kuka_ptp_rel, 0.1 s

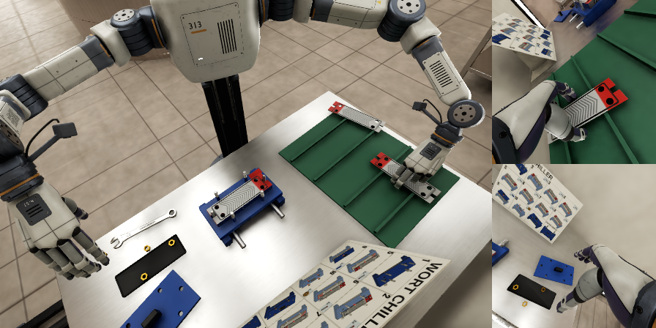R joints 86 61 -66 87 85 -73 3, 624 -349 293, 0 0 -100, 93 37 0, 96, tips 15 -12 123, 21 106 124, 4 106 125, -13 107 122, -28 104 102. L joints 76 62 -99 59 135 -61 -87, 568 450 28, 0 0 -100, -40 92 0, 70, tips 15 -4 125, 24 -89 125, 6 -89 125, -10 -40 66, -22 -39 60. Torso joints 744. Base. Camera 875 -59 745, -57 6 -82, 25 96 -10

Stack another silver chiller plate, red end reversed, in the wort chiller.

L: PTP_REL {A1 -0.03, A2 -0.03, A3 0.02, A4 -0.08, A5 0.03, A6 -0.03, A7 -0.04}
L: GRIP(69.8)
